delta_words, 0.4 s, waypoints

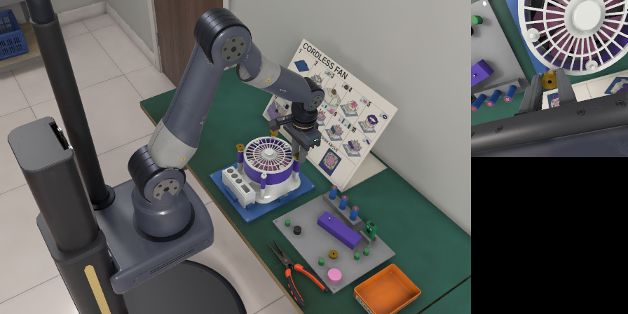R 188 1004 984, 0 100 0, -52 0 85, 22. Base. Camera 1128, 0 72 70, 100 -1 0

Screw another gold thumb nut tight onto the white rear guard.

R right 2 cw 52 close 22 B500500500
